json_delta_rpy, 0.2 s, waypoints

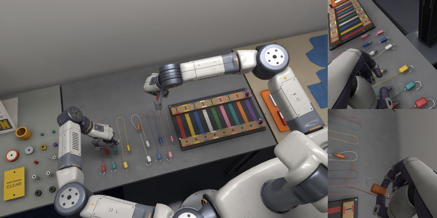R 561 91 1050, -1 -33 -94, 71 66 -24, 4, tips 18 32 107, 19 59 107, 7 44 63, -11 43 56, -22 42 51. L 490 369 905, -30 11 -95, 25 97 3, 10, tips 17 -29 106, 17 -65 108, 7 -43 74, -10 -40 66, -21 -39 59. Base. Camera 87 291 1936, 41 -19 -89, -41 -91 0

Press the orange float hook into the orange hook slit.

{"right": {"position": {"x": -5.6, "y": -36.2, "z": -40.2}, "rotation": {"roll": -3.4, "pitch": 0.3, "yaw": -1.0}, "grip": 0.00, "thumb": {"thumb_x": 0.2, "thumb_y": 4.1, "thumb_z": -1.4}, "index": {"index_x": 1.0, "index_y": -6.7, "index_z": -4.0}, "middle": {"middle_x": 0.0, "middle_y": 0.1, "middle_z": 0.0}, "ring": {"ring_x": 0.2, "ring_y": -0.2, "ring_z": 0.1}, "little": {"little_x": 0.6, "little_y": -0.5, "little_z": 0.3}}, "left": {"position": {"x": 0.1, "y": -0.2, "z": 0.1}, "thumb": {"thumb_x": -0.3, "thumb_y": -0.3, "thumb_z": 0.1}, "index": {"index_x": -0.2, "index_y": 0.7, "index_z": 0.2}, "middle": {"middle_x": 0.0, "middle_y": -0.1, "middle_z": 0.2}, "ring": {"ring_x": -0.1, "ring_y": 0.0, "ring_z": 0.0}, "little": {"little_x": -0.4, "little_y": 0.3, "little_z": 0.2}}, "base": {"forward": 0.0, "left": 0.1, "turn_left": 0.0}}
